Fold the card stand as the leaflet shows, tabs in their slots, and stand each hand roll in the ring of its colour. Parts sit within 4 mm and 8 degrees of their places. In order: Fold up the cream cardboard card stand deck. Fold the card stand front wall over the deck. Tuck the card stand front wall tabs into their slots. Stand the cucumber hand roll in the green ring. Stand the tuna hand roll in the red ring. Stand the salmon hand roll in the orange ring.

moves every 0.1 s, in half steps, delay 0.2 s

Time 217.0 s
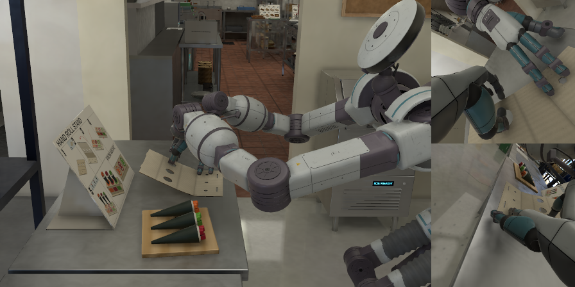C518 R501663684493599509481508402058t589608607i547679617m508694620e598645755 L466650659455589501499500400007t521461633i531422635m509445579e543622537

L524478499500502538500
Ri498499501 L526480499500500536500
Ri499499500 L530480499500500536500
Ri499500499 L534482497501500534500
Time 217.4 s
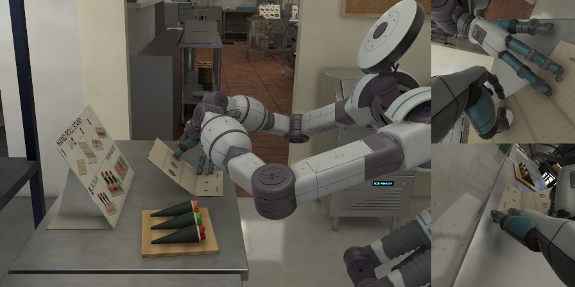C518 R501663684493599509481508402058t589608607i547678618m508694620e598645755 L470644659432573501499500400007t521461633i531422636m509445579e545625530

Ri499501497 L538484498499502532500
Ri499502496 L540488500499502530500
Ri499503494 L540490500499500526500t505481490i500521488m500499500
Ri499504493 L538494500499500518500
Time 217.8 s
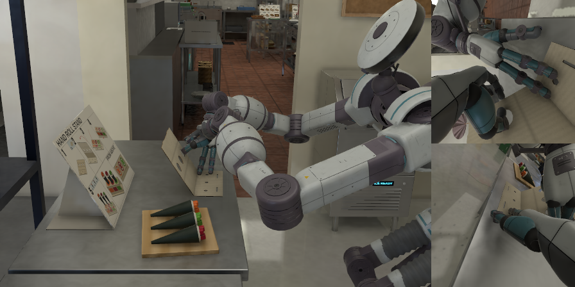C518 R501663684493599509481508402058t589608607i547679617m508695620e598645755 L477639659416555501498500400007t521461633i531422636m509445579e549631526

Ri499504492 L532498499e504504490
Ri499504492 L510506500497502488500
Ri500504492m503470529 L486512501495502472500
Ri500504492m503469530 L468516501494502462500
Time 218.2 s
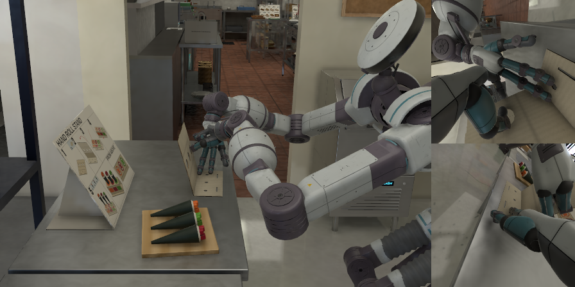C518 R502663685492599509481508402060t589608607i546682613m507696618e599646755 L483635659411545501500501400008t524461633i535422638m509444579e550633525

Ri501501497 L460520500494502458500t501486493i495520487
R500536506529500487500i501498502m502468530 L458522500496504458500t501495498i498506497
Ri501498503 L458524500496504458500t501500500i501500500
Rm502468531 L462520500496502460500t503501500i503499500
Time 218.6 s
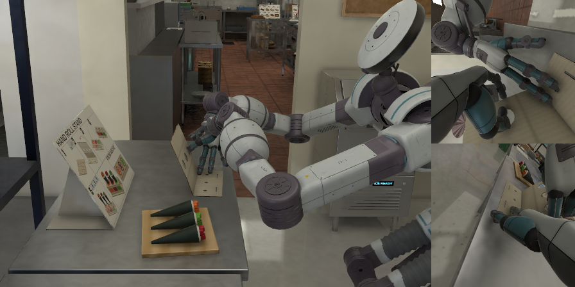C518 R501663685492599510480508402060t589608607i546682612m508696618e598645755 L478638659425566501500501400008t522461633i532422637m509444579e546625528

Ri501500500m502468530 L466520501496500460500t502502500i502499500
L466508503498500462500t501502500i501499500e485470533
L466496507499500466500t500504500i497496499m500501505
Ri500499501 L455480514499500474500t500507500i495494499m500500507
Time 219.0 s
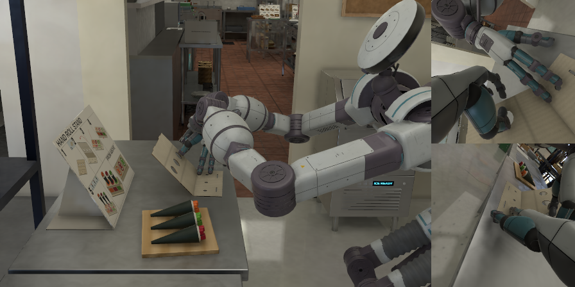C518 R501663684492599510481508402059t589608607i547681614m509695619e598645755 L472642659446584500499500400010t524462633i535421637m509444579e542619535

Rm501467530 L443470526499500480500t500510500i493492498m500500507
L433460529501500484500t500509502i496492499m500500507
L433462531501500486500t500505500i496494499m500501506
Ri500499500 L431462529499500488500t500502500i496497499m500501505
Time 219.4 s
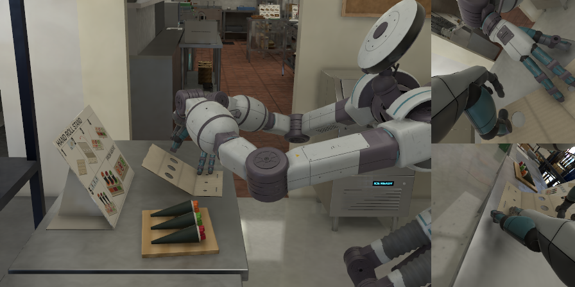C518 R501663684492599510480508402059t589608607i547681615m509695620e598645755 L464637662462592501498500400022t524471633i529413636m509445586e539612547

L431462529499498488500
Rm501468529 L431460529499498488500i498500500m500500502
L437464527499498488500
Ri500501500 L459478520
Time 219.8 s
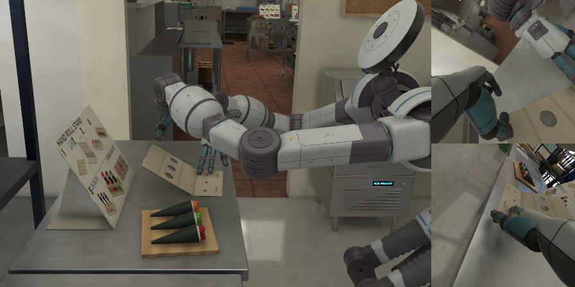C518 R501663684492599510481508402058t589608607i547680615m508694620e598645755 L451629668472596501498501400026t524474633i525409635m509446592e536601566

L482496509
L492506500500500502500
Rm501467530
hold
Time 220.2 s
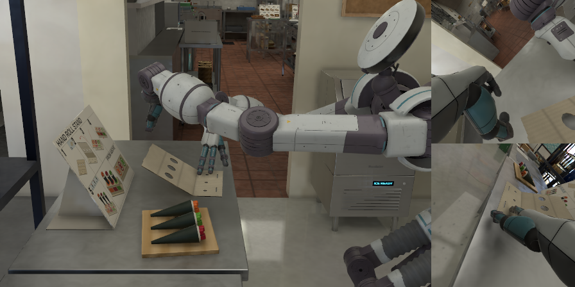C518 R501663684492599510481508402059t589608607i547681614m508694620e598645755 L445624671476597501498500400026t524474633i525409635m509446593e536596575

hold
L494506502
Lt500501501i500499502m500500501
Lt500506510i500491512m499499514
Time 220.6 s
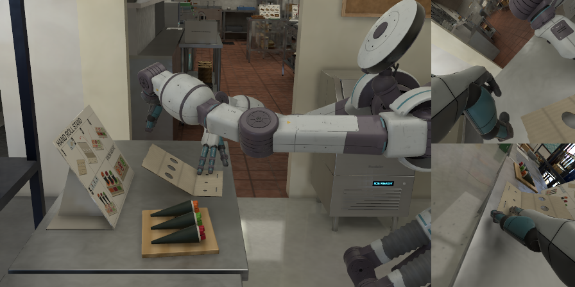C518 R501663684492599510481508402059t589608607i547681614m508694620e598645755 L445624670476597501498501400026t524474633i525409635m509446593e536596575

Lt501520518i501477518m498482541
Lt501532517i503469515m497455556
Lt500531509i505476507m498429544
Lt497519502m499450521
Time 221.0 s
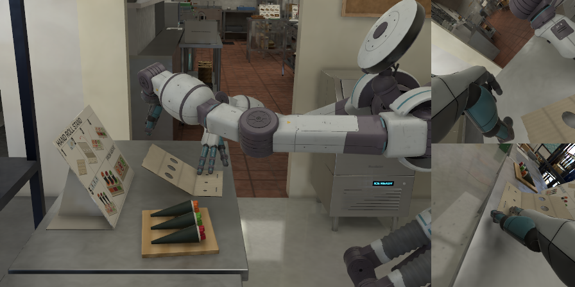C518 R501663684492599510481508402059t589608607i547681614m508694620e598645755 L445624670476597501498501400066t525493651i525385654m507430635e536596575

Li503495499m500471502
Lt497503499m500487499
hold
hold
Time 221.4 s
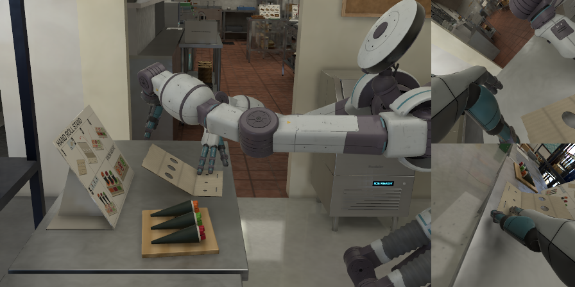C518 R501663684492599510481508402059t589608607i547681614m508694620e598645755 L445624670476597501498501400118t522512652i530372654m505375654e536596575

hold
hold
L484546505e500506510
L474584507500502500500e501508514
L474592505e501508512
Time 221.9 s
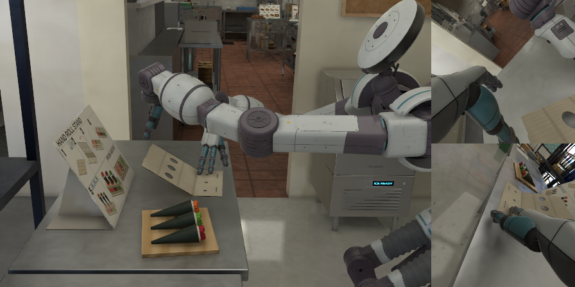C518 R501663684492599510481508402059t589608607i547681614m508694620e598645755 L444624670475597501498501400119t521514652i530371654m505370654e536596576

L484564503500502500500e500506504
L502536502e496508490
L514516501
L518490499500496500500
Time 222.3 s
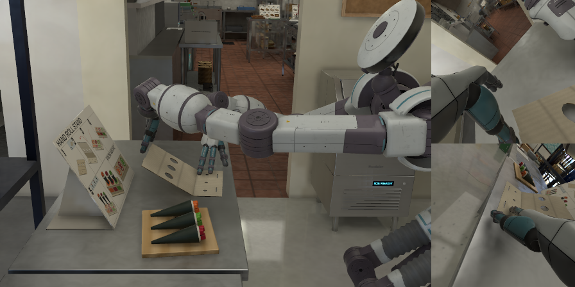C518 R501663684492599510481508402059t589608607i547681614m508694620e598645755 L441640671476597501497500400119t521514652i530371654m505370654e537598577

L518474499502492498500
L522460499504488498500t503501500
L524456497504484496500
L530450495504478490500t504501500
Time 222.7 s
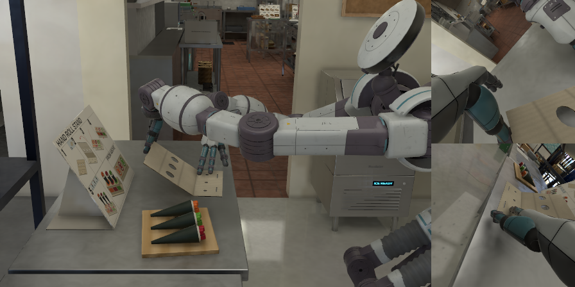C518 R501663684492599510481508402059t589608607i547681614m508694620e598645755 L446636671476597501500501400119t519513652i530371654m505370654e536597569

L534448495507472484500e498474454
L538452494507468482500t503501500e498470452
L538458492505466482500
L540468490505464480500
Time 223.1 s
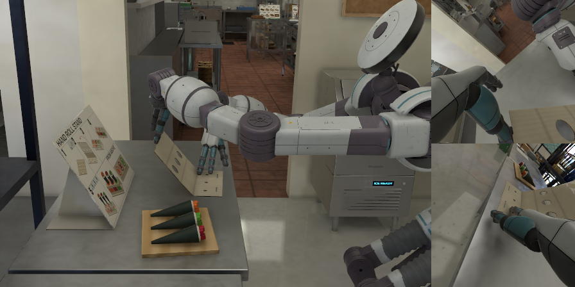C518 R501663684492599510481508402059t589608607i547681614m508694620e598645755 L453624670482598501517504402119t522514652i530371654m505370654e536592560

L542474490503464482500
L543484486503464484500
L547488486501464486500
L555490482500464490500t499500500
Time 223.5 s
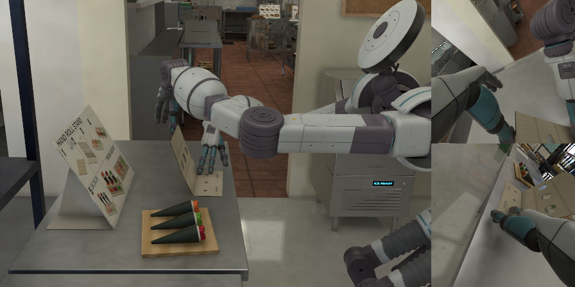C518 R501663684492599510481508402059t589608607i547681614m508694620e598645755 L463617668494600500542503409119t523514652i530371654m505370654e536588551

L565492481500462494500e506492448
L569498479500462496500e508492448
L567504479500460498500
L563512479500460498500
